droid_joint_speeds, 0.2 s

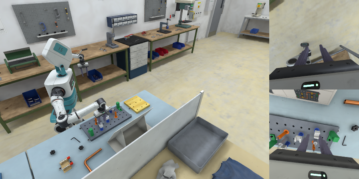R joints 73 72 -65 98 -82 100 85, 410 -380 127, -11 18 -98, -85 -52 0, 43. L joints 51 132 -52 132 113 -78 106, 202 470 183, 0 0 -100, 98 17 0, 50. Torso joints 357. Base. Camera 541 -1418 1147, 14 82 -56, 98 -18 -2

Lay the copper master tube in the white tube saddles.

[-0.23, 0.56, -0.01, -0.07, -0.10, -0.17, -0.68, 0.67, 0.00, 0.00, 0.00, 0.00, 0.00, 0.00, 0.00, 0.61, 0.000, 0.000, 0.000, 0.00]
